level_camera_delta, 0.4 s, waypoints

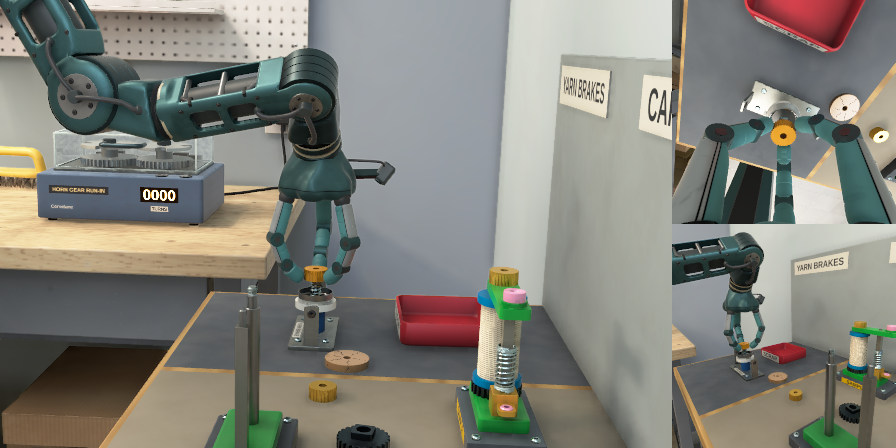R -18 278 1075, 0 100 -1, -17 -1 -99, 30, tips 0 -23 152, 21 12 152, -20 12 152. Camera 365, 1 20 98, 100 -3 0

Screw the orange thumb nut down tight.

R500500501501483500496t500502500i499499500m502499500
